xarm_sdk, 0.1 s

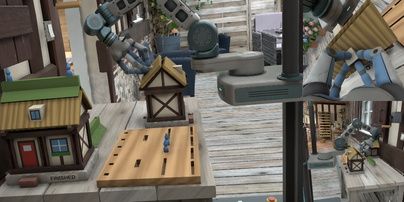R 466 1 227, -70 -4 -72, 72 0 -70, 19, tips 0 -20 155, 24 0 157, 0 18 154, -25 0 157. Base. Camera 337 1417 460, 8 -96 -25, -99 -5 -10
arm.set_servo_cartesian([465.7, 1.0, 227.0, -135.9, 1.7, 91.5])
arm.set_gripper_position(100)
arm.move_thumb(0.0, -20.0, 154.9)
arm.move_index(24.3, 0.0, 157.0)
arm.move_middle(0.0, 18.0, 153.8)
arm.move_ring(-24.8, 0.0, 156.9)
base.move(0.0, 0.0, 0.0)

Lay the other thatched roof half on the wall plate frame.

arm.set_servo_cartesian([464.6, 3.2, 224.0, -135.2, 1.8, 91.0])
arm.set_gripper_position(23)
arm.move_thumb(0.0, -17.0, 153.9)
arm.move_index(0.3, -1.0, 144.0)
arm.move_middle(-1.0, 8.1, 149.5)
arm.move_ring(0.2, -1.0, 142.9)
